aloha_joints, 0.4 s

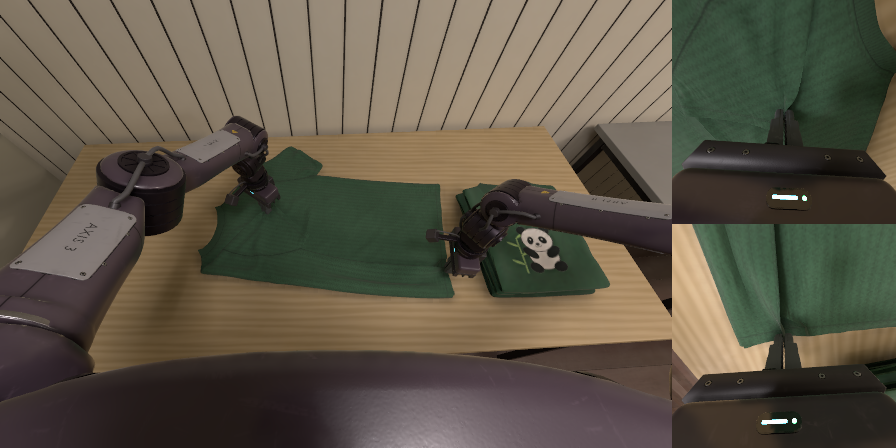R joints 75 56 -113 95 -55 -12 -136, 421 -303 36, 0 0 -100, 99 -12 0, 3. L joints 72 9 -113 27 -62 14 78, 616 209 32, 0 0 -100, 60 80 0, 2. Torso joints 839. Base. Head 0 58. Camera 126 -2 735, 53 0 -85, 0 -100 0
[1.261, 0.156, -1.968, 0.464, -1.080, 0.236, 1.358, 0.02, 1.303, 0.983, -1.964, 1.657, -0.958, -0.202, -2.381, 0.02, 0.839, 0.000, 0.000, 0.000, -0.003, 1.012]

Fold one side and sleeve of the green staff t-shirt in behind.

[1.261, 0.155, -1.969, 0.462, -1.080, 0.236, 1.358, 0.01, 1.329, 1.007, -1.954, 1.682, -0.991, -0.195, -2.378, 0.04, 0.839, 0.000, 0.000, 0.000, -0.005, 1.011]
